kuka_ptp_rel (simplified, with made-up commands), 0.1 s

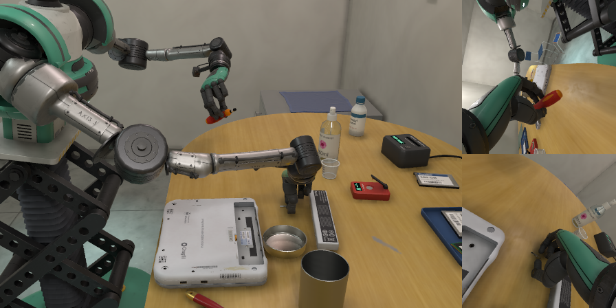R joints 61 18 -42 48 78 -76 -77, 606 -123 -3, 1 0 -100, 6 100 0, 6, tips 17 32 107, 18 62 108, 6 43 74, -10 40 66, -21 39 60. L joints 34 58 -28 107 116 -74 -105, 442 155 141, 33 -45 -83, 54 81 -22, 14, tips 15 -31 124, 24 -61 125, 6 -60 125, -11 -43 56, -22 -42 51. Torso joints 220. Camera 439 -1012 574, 2 90 -43, 100 -3 0

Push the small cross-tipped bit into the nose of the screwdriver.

R: PTP_REL {A1 0.05, A2 -0.16, A3 0.00, A4 -0.45, A5 0.00, A6 0.10, A7 -0.29}
R: GRIP(6.0)
L: PTP_REL {A1 0.05, A2 -0.05, A3 -0.03, A4 -0.06, A5 -0.03, A6 -0.03, A7 0.01}
L: GRIP(0.2)
